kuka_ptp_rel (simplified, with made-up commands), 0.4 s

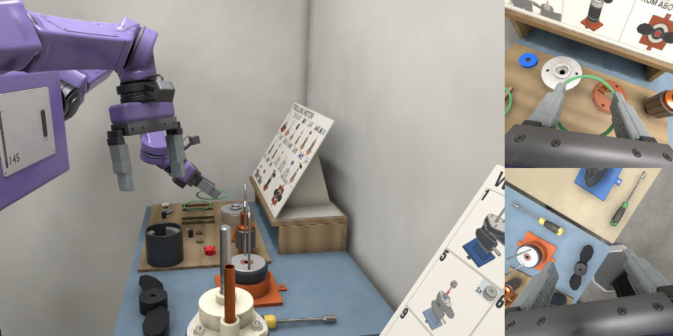R joints 123 46 77 122 -37 -112 -31, 413 -146 335, 13 -12 -98, -63 -77 0, 94. L joints 152 60 -14 138 -10 65 110, 442 388 140, 72 27 -64, 35 -94 0, 66. Torso joints 747. Base. Camera 598 -827 535, -3 97 -26, 100 3 0

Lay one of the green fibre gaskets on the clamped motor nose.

R: PTP_REL {A1 0.06, A2 -0.03, A3 0.01, A4 -0.01, A5 0.08, A6 -0.03, A7 0.03}
L: PTP_REL {A1 0.94, A2 -7.39, A3 15.00, A4 0.65, A5 18.14, A6 -1.04, A7 -6.29}
L: GRIP(66.1)
